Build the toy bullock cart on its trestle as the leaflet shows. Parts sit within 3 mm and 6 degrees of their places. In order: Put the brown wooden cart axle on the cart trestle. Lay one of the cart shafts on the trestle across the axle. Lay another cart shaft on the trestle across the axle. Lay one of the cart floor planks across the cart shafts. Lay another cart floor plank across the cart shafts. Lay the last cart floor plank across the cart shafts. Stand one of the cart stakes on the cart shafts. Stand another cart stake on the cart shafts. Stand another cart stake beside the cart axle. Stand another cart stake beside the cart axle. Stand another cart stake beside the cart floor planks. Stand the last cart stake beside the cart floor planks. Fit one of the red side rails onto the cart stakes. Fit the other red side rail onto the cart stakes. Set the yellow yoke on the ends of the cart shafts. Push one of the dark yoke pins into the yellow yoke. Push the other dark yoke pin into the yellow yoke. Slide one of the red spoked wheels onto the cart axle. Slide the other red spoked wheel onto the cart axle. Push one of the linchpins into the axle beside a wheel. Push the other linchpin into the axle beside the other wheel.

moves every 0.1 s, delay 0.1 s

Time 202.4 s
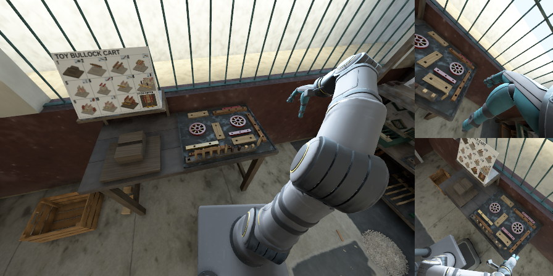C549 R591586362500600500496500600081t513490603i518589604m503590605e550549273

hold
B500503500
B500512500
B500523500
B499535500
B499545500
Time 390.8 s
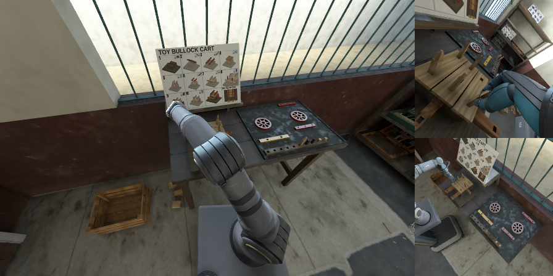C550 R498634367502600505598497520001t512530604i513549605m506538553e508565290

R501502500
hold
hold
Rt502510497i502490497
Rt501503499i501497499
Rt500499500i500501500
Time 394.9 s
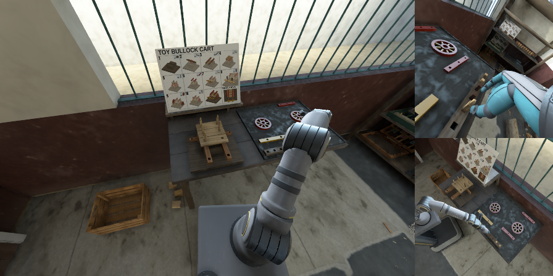C549 R640640377495598519597500523022t513515605i513563605m506536562e565570307

hold
hold
hold
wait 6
R499508500t500506500i500495500
R499516500
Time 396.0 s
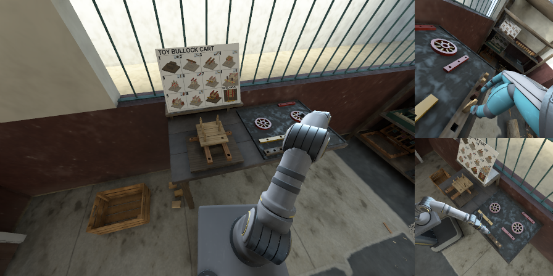C550 R640646378495598520597500523022t513515605i513563605m506536562e565575308

R499523500500499500500i500495500
R500523501t500505500i500494500
R500521500t500505500i500494500
R500516500t500505500i500494500
R500509500t500505500i500494500
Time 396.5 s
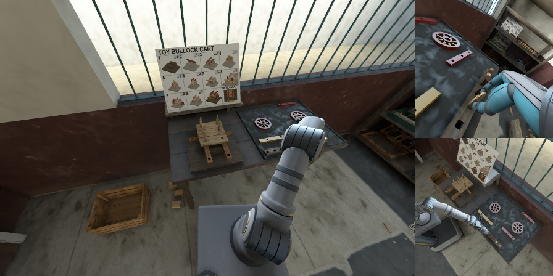C550 R640655378495598520597500524010t513523605i513555606m506536562e566578310

Rt500505500i501494500
Rt500505500i501494500
Rt500505500i501494500
Rt500503499i500496499
Rt500508497i501491496m500500499
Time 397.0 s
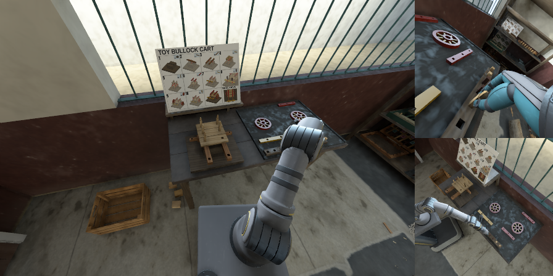C550 R640657378495598520597500524003t513528605i513549607m506536562e566579311

Rt501513495i502487494m500500497
Rt501515494i502487494
Rt502515495m500500497
R500499500i503487495m500500497
R500493500
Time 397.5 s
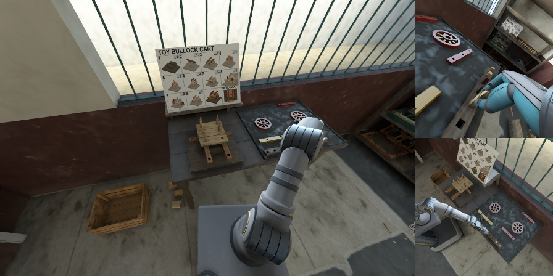C550 R640657378495598520597500524001t513529604i513548605m506536559e566579311

R500486500m500500497
R500481500
R500482500
R500487500t502513496i500485495m500500498
hold
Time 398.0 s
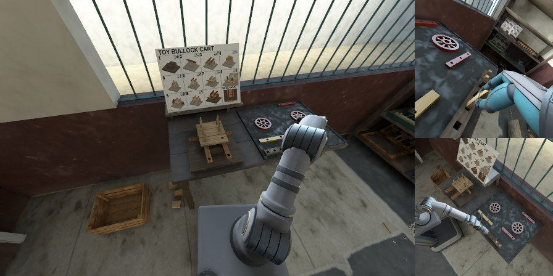C550 R640651378495598520597500524000t512530604i516548606m506537556e565576309

hold
Rt503514495i501486494m500501498
hold
R499497500500499500500
R497485500500496500500
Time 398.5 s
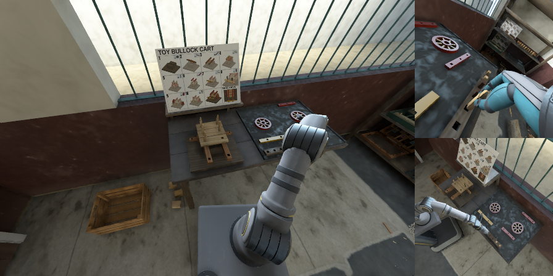C550 R640650378495598520597500524001t513529604i514548606m506537553e565576309

R492472500500493500500
R478464499500489500500
R462465498499486500500
R447474499500483500500
R439484498500481500500
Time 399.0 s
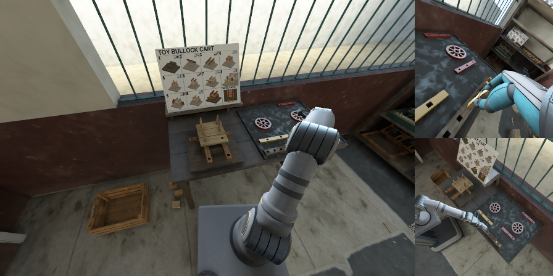C549 R631634377493598519593500538001t513529604i514548606m506538553e563564302

R435491498499479500500
R434493497499478500500
R435493498499477500500
R435493498500477501500
R436493498499477501500
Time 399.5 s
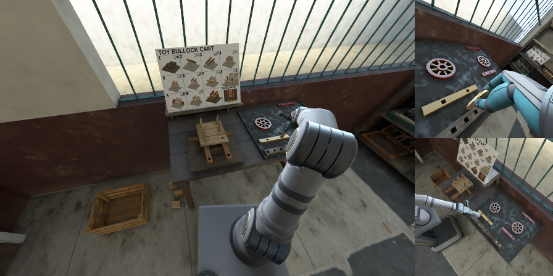C550 R605634377489598516578499563001t513529604i514548606m506538553e553557290

R436494498499477501500
R437494498499477500500
R436494498500477500500
R436493498500477501500
R435493498500477501500
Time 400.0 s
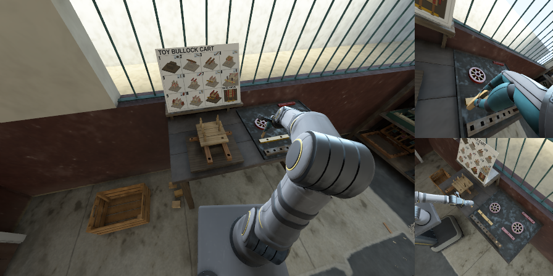C550 R573630375484598510548499588001t513529604i514548606m506538553e547552280

R435493499499477501500
R434494499499478500500
R435494498500479500500
R435493498500480501500
R438493498500482501500
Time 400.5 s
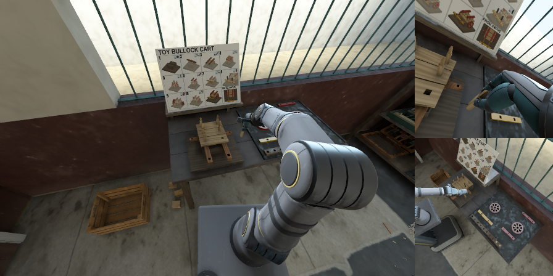C550 R544627374482598504516499599001t513529604i514548606m506538553e543551275

R443495499500484501500t503514495
R455499499500488500500
R467503499500491500500
R483504500
R493503500500498501500
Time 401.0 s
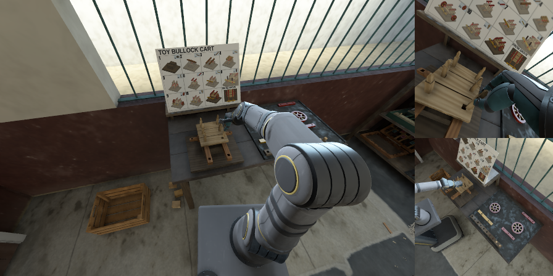C550 R522627373482598500496499600001t514529604i514548606m506538553e541551274

hold
hold
hold
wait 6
R501500501t500513495
hold
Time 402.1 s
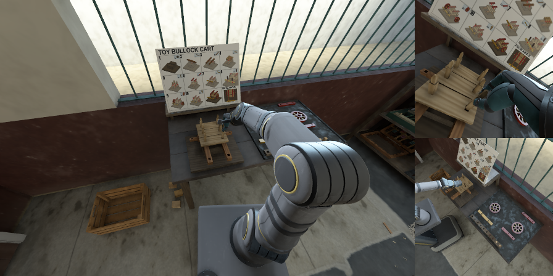C550 R521627373481598500495499600001t515529604i514548606m506538553e541551275

hold
R501501501500494500500
R502502501501487500500
R502503502501483500500
R502503501502483500500
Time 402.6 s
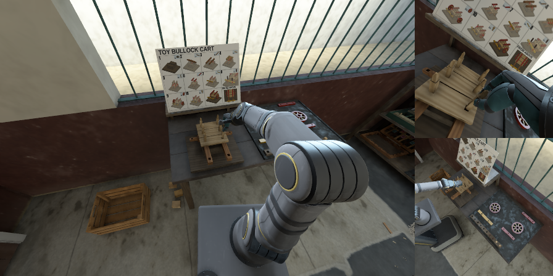C549 R523625372481598499488499599002t514529604i514548605m506538553e543549275

R501506501501488500500
R501508501
R500509501
R501508500
R501508500
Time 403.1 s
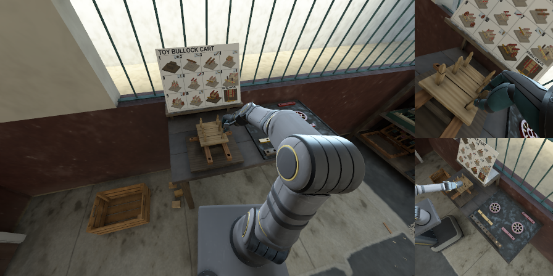C550 R522630373481598497473498596002t514529604i514548605m506538553e543552279

R502509500
R501509500
R501507500
R500505500
R500504501
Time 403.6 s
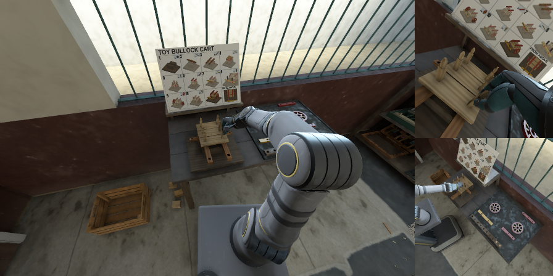C550 R522634373481598497473498596002t514529604i514548605m506538553e544552281

hold
hold
hold
Rt501510497i502490496
Rt500503499i500496499
Rt500499500i500501500
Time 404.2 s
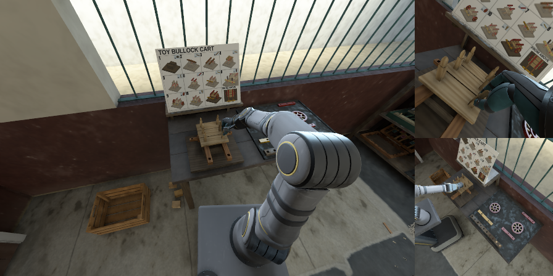C549 R523633372481598497473498596002t514529604i514548605m506538553e546550280

Rt500499500
Rt500498500i500502500
R501499500t500498500i500502500
R503492501t500494500i500507500m500500501
R505483501t499489500i499512500m500500502
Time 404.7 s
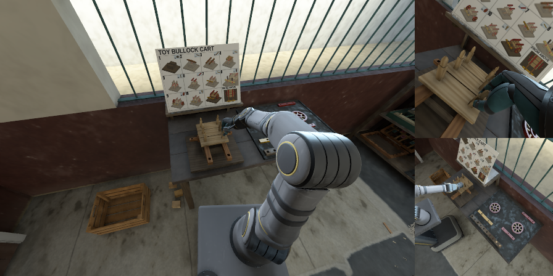C550 R522635373481598497473498596006t514526604i514551606m506538553e544553282

R506475502t499489500i499512500m500499506
R506472501t499493500m499500506
R504471501
R502473501m500500505
R501481501
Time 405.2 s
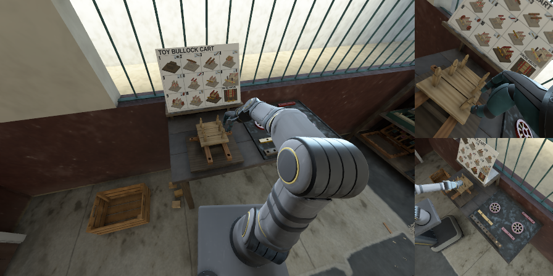C550 R524624373481598497473498596023t513515604i513563606m505537559e543552278

Rm500500502
Rm500500501
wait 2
Rt500499500i500501500m500500501
Rt500494501i501508501m499501510
Rt500485501i503517501m499509527
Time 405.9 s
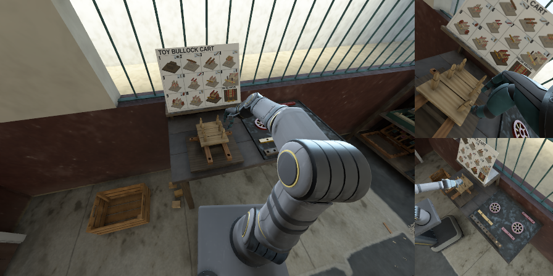C550 R524621374481598497473498596023t513515604i513564606m505537563e542551276

Rt500478500i504522499m498532540
Rt500480498m499550533
Ri503510497m499539518
Rm500525503
Rm500512499
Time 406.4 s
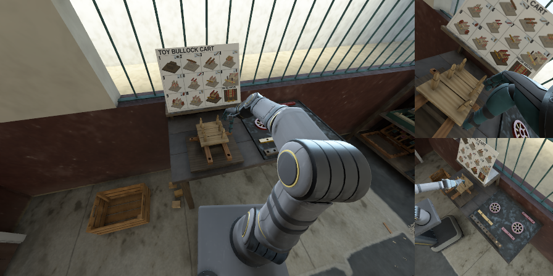C550 R524621374481598497473498596081t512491604i517587605m503581606e542551276

hold
Ri500503499
B501498500
B505490500
B510479500
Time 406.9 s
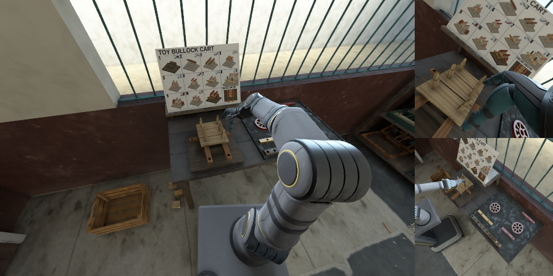C550 R525620374482598497473498596081t512490603i518588605m504590605e543551276

B516468500
B521458499
B524450499
B527445500
B529442500
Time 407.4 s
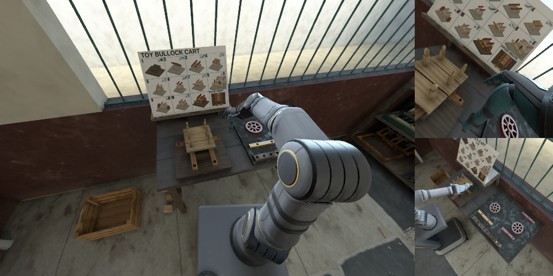C550 R524618373481598497474498596081t512490603i518588605m504590605e541548276

B529440499
B528441499
B527444500
B525450500
B521458500
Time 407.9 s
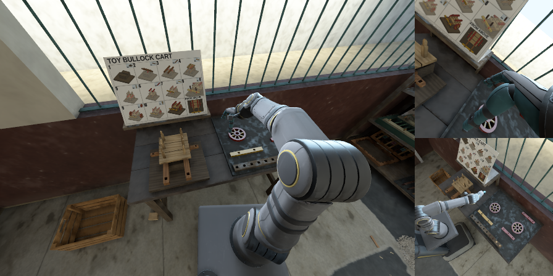C550 R525616374481598497473498596081t512490603i518588605m504590605e540547275

B516468500
B510479500
B505490500
hold
hold
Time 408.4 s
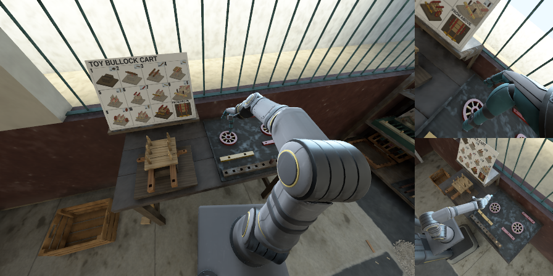C550 R522620377481598497473498596081t512490603i518588605m504590605e539551280

hold
hold
R512502502t500501500i500498500m500498500
R525506504t500507501i500492501m500492500
R540514507500500499500t500512501i500488500m500487500
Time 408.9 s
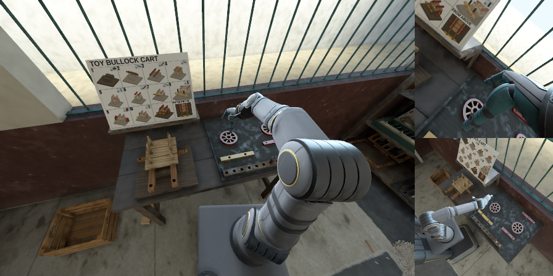C550 R524620378481598497473498596081t512490603i518586605m504589605e540550280

R549522509501500497500t500515501m500487501
R555528510501501496500t500513500i500496498m500487500
R557530510501501496500t500505500i500495499m500495500
R558531509501501496500t500505500i500495500m500495500
R558531509501501495500t500503500i500494500m500497500
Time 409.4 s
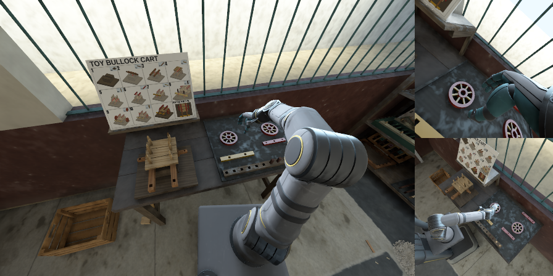C550 R547631382486599498474498596054t513506604i517573605m504572605e547553287

R557531510501501495500t500505500i500499500m500499500
R557530510501501494500t500501500i500498500m500498500
R557530510501501495500t500503500i500497500
R557530509501501495500t500499500i500499500
R558531509501501495500t500499500
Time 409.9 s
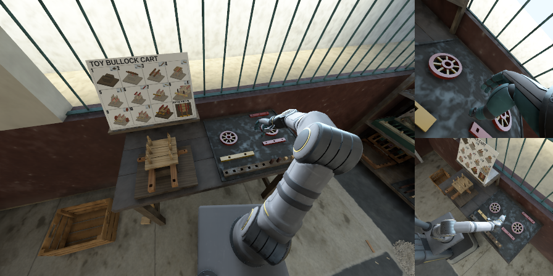C550 R570643386492600499474499597047t513510605i517569605m504570605e558560297

R557530510501501495500t500499500
R554529509500501496500
R550527508500501496500
R539525506
R527521505
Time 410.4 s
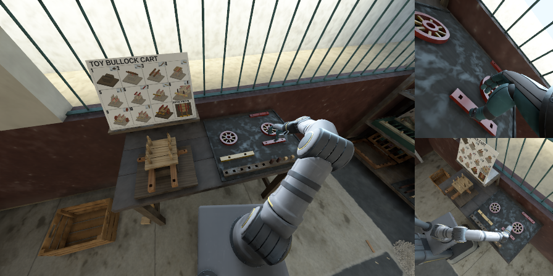C550 R597658390499600499475500597047t513509605i517569605m504569605e571573305

R514514503
hold
R501501500
hold
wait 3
R500507500t500505500i500495500m500495500
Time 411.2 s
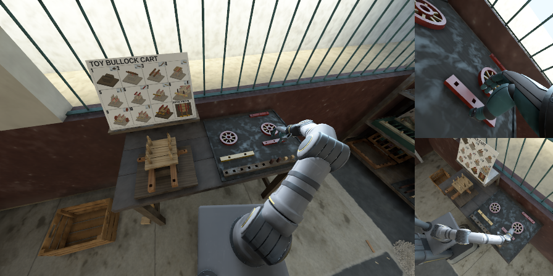C550 R602663391500600500476500597047t513509605i517569605m504569605e575579308

R500514500500501500500
R500517500t500505500i500495500m500495500
R500514500t500504500i500495500m500495500
Rt500504500i500495500m500495500
R500503500t500504500i500495500m500495500
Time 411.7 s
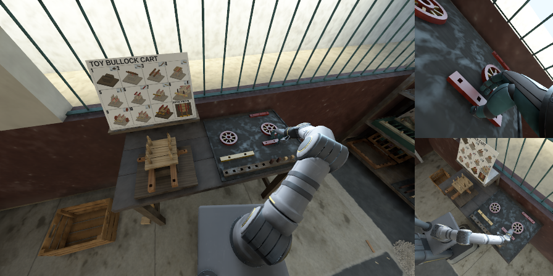C550 R602667391500600500477500597038t513514605i517564605m504564605e576582308

Rt500504500i500495500m500495500
Rt500504500i500495500m500495500
Rt500505500i500495500m500495500
Rt500505500i500495500m500495500
Rt500505500i500495500m500495500
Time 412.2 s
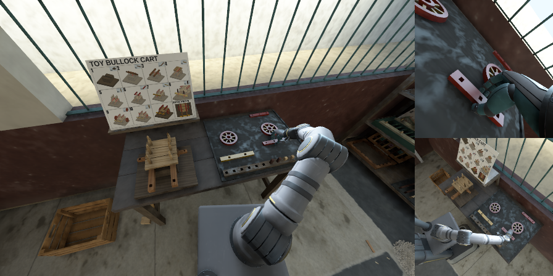C550 R602669391500600500477500597023t513520605i517556605m504556605e576582309

Rt500500499i500495500m500494500
Rt500505499i500498499m500499499
Rt501511497i500495498m500498498
Rt501517496i500494498m500498498
Rt501515496i500493498
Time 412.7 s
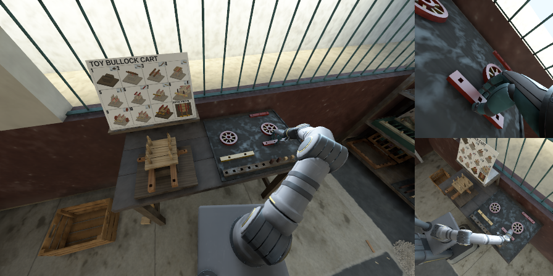C550 R602669391500600500477500597019t513522605i517553605m504553605e576582309

Ri500491497m500495498
R500499500m500494498
R500494500
R500489500
R500485500
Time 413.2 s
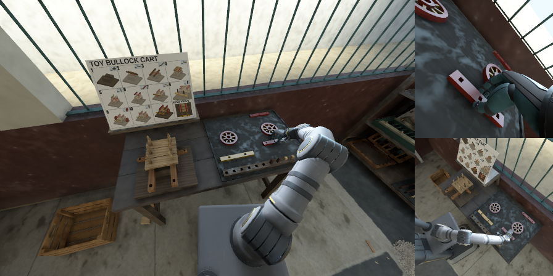C550 R602668391500600500477500597017t513523604i518553605m504553605e576582308

R500485500
R499490500
hold
hold
hold
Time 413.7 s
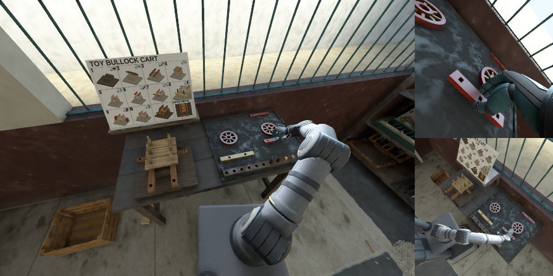C550 R602663391500600500477500597017t513523604i518553605m504553605e575579308

R489492498
R476484496501499500500
R458479493501496500500
R447479491500492500500
R440479490499488500500
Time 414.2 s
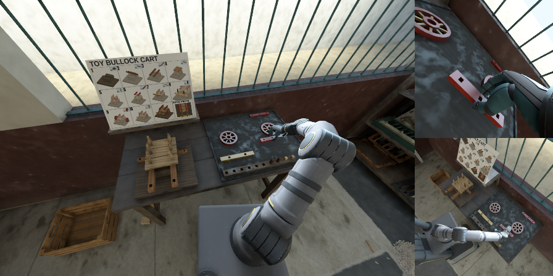C550 R593658389500600501474499597017t513523604i518553605m504553605e571573305

R438479489499485500500
R437479489500483500500
R437479489500482500500
R437479489500480501500
R437479489499479501500
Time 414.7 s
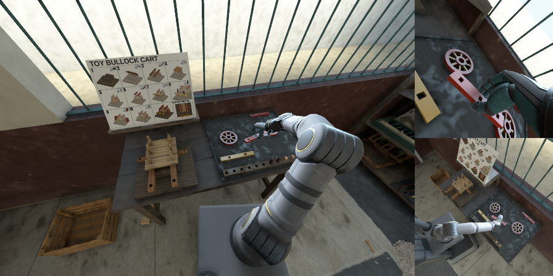C550 R567650385501600501454499589017t513523604i518553605m504553605e561562299

R437480489499479501500
R436480489499479500500
R437480488500478500500
R438481487500477500500
R437481487500477501500
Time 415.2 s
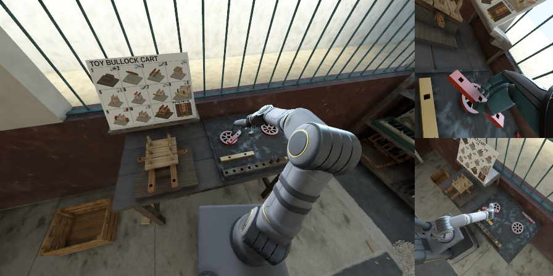C550 R536640379501600501426500567017t513523604i518553605m504553605e553557294

R437482487499477501500
R437482487499478501500
R438483486500478501500
R437482485500478501500
R438483484500478500500
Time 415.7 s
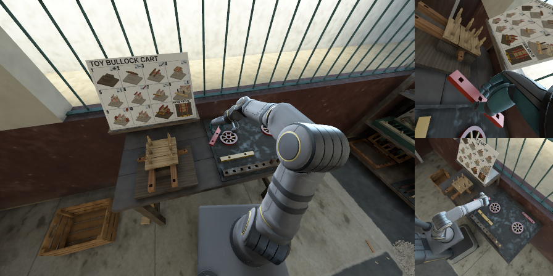C550 R508632373500600501407499537017t513523604i518553605m504553605e547556294

R437484484500478500500
R437484484500479500500
R437485484500480501500
R438485483500481501500
R438486482500482501500
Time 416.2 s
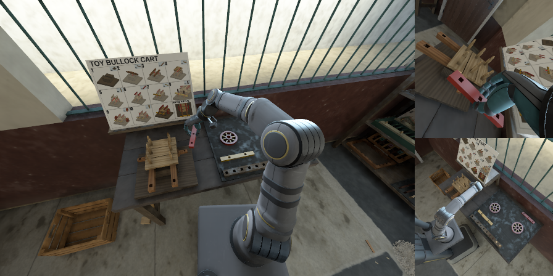C550 R482625366500600500400500508017t513523604i518553605m504553605e541557299

R438485482500483501500
R438485482500484501500
R438486482500486500500
R437486482500491500500
R438487482
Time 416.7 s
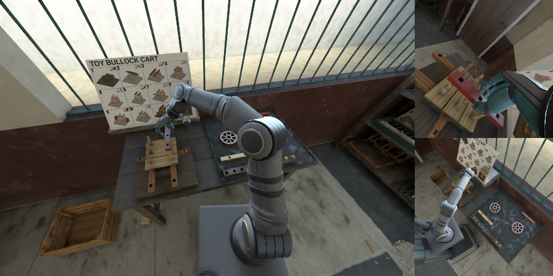C550 R451618357500600500402500480017t513523604i518553605m504553605e530563307

R441490483
R447496484
R461507489
R477517494
R492515498
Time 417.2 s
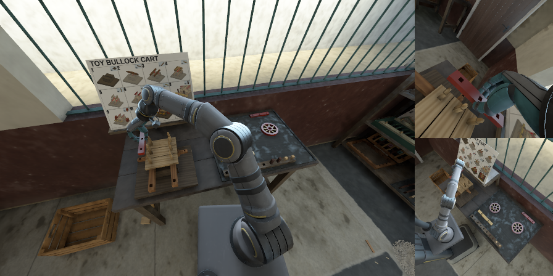C550 R428616350500600500402500478017t513523604i518553605m504553605e515571310

R499508499
hold
hold
hold
R501499500
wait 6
R505500501
R509502501
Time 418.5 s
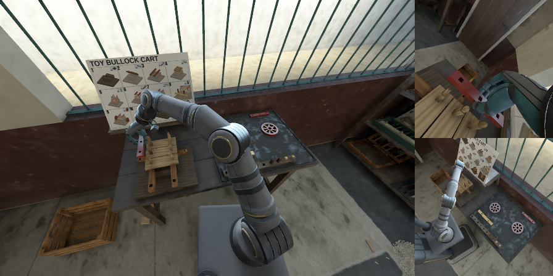C550 R426620350499600500402500478017t513523604i518553605m504553605e513572311

R512503502500499501500
R512504502
R509504502
R505504501499500500500
R502504500
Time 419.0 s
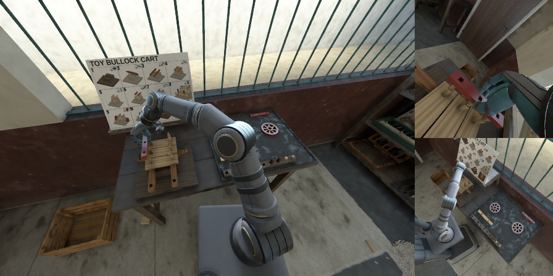C550 R430622350499600500403499477017t513523604i518553605m504553605e517571311

R501506500
hold
hold
hold
hold
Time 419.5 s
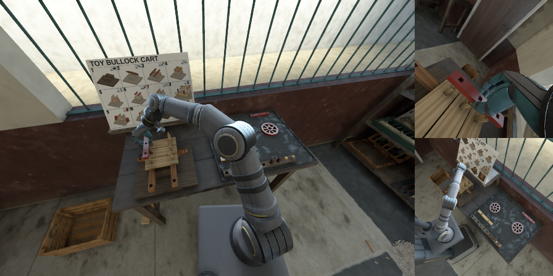C550 R430624350499600499403499477017t513523604i518553605m504553605e517571311

R501503500
R501507500
R501510500
R501509500
R501508500
R501506500
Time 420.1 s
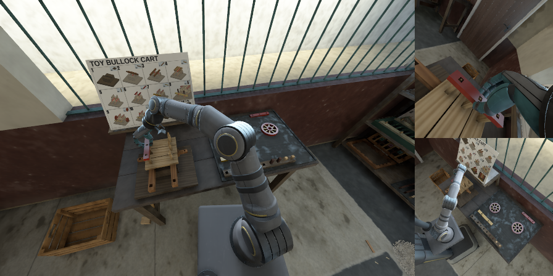C550 R430627350499600499403499477017t513523604i518553605m504553605e517572312

R501504501
hold
hold
hold
Rt501507499i499495499m500497499
Rt500499500i500499500m500499500
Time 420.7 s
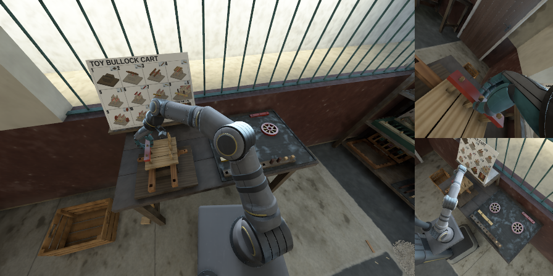C550 R430629350499600499403499477017t513523604i518553605m504553605e517572312

Ri500501500m500501500
Rt500499500i500502500m500502500
Rt500499500i500503500m500503500
R501498500t500498500i500503500m500503500
R501490500t500492500i500509500m500509500
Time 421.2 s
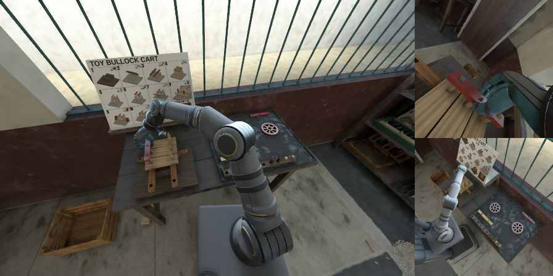C550 R430629350499600499403499477022t513521605i518555605m503555605e517572312

R501480500t500488500i500513500m500513500
R501472500t500491500
R501471500
R501480500
R501490500
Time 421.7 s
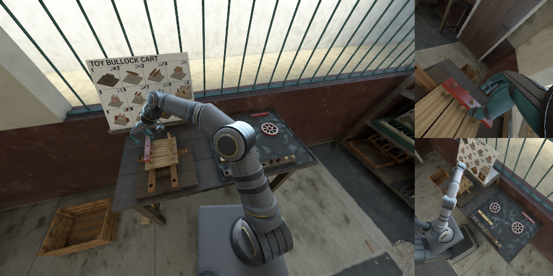C550 R430620350499600500403499477046t513510605i518568605m503569605e517571311

hold
hold
hold
B501497500
B503490500
B507479500
